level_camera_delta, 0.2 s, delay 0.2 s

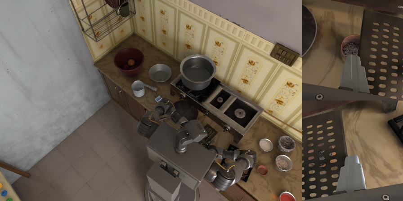R 360 1750 628, 49 69 54, 71 4 -70, 0. L 272 1750 724, 57 68 46, 65 -2 -76, 0. Base. Camera 2692, -5 86 51, 100 6 0

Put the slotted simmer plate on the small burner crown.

R485459532506491498500 L490457513501495495501 B500500500
